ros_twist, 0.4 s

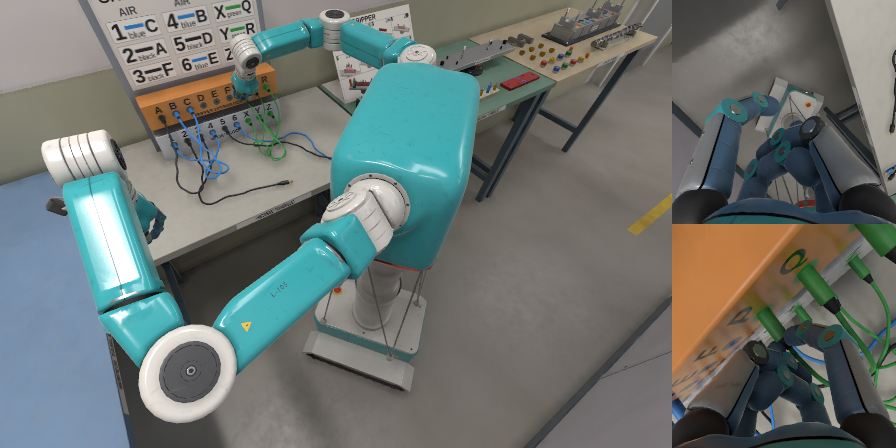R 592 -253 1004, 39 -30 -87, -69 53 -49, 0, tips 0 18 95, 9 0 121, 0 -16 67, -7 0 120. L 406 398 1114, 19 -8 -98, 92 -34 20, 0, tips 0 -18 95, 15 0 123, 0 16 67, -15 0 123. Base. Camera -31 611 1597, 20 -59 -78, -94 -33 1

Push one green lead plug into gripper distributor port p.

right_twist: {linear: {x: -0.004, y: 0.003, z: 0.000}, angular: {x: 0.00, y: 0.00, z: 0.00}}
right_gripper: {position: 0.000}
right_thumb: {thumb_x: 0.000, thumb_y: 0.000, thumb_z: 0.000}
right_index: {index_x: 0.046, index_y: 0.000, index_z: 0.020}
right_middle: {middle_x: 0.000, middle_y: 0.000, middle_z: 0.000}
right_ring: {ring_x: -0.043, ring_y: 0.000, ring_z: 0.018}
left_twist: {linear: {x: 0.001, y: 0.000, z: 0.000}, angular: {x: 0.00, y: 0.00, z: 0.00}}
left_gripper: {position: 0.000}
left_thumb: {thumb_x: 0.000, thumb_y: 0.000, thumb_z: 0.000}
left_index: {index_x: 0.000, index_y: 0.000, index_z: 0.000}
left_middle: {middle_x: 0.000, middle_y: 0.000, middle_z: 0.000}
left_ring: {ring_x: 0.000, ring_y: 0.000, ring_z: 0.000}
cmd_vel: {linear: {x: 0.000, y: 0.000}, angular: {z: 0.000}}
